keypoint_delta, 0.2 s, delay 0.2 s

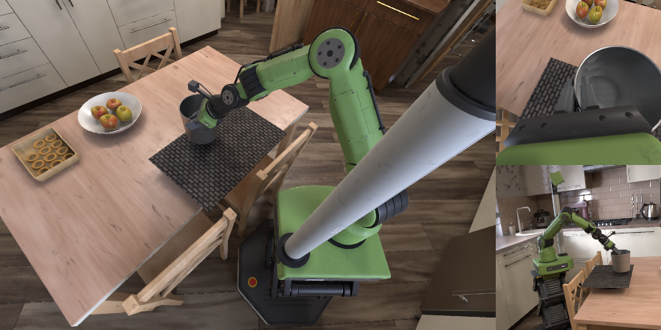R -143 569 523, -65 73 19, 17 -10 98, 14. Camera 1524, 7 84 54, 100 -8 0

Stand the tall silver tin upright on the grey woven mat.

R576511468503498514499501486
